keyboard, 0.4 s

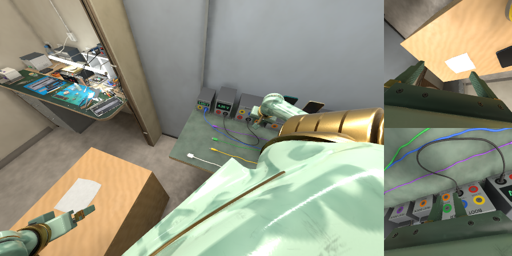R 365 538 480, 17 91 37, -89 -1 45, 25. L -398 516 30, -19 91 36, -88 1 -48, 110. Base. Head -40 51. Camera 660, 0 78 63, 100 0 0

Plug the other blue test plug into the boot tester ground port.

R> d54 r1 s40 e16
